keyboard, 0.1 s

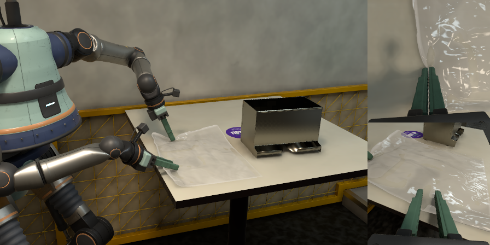R -35 558 1104, 72 48 50, 57 0 -82, 24. L -42 557 1328, 37 92 11, 30 -1 -95, 2. Camera 1322, 0 35 94, 100 -1 0

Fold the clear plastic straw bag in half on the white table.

L> z2
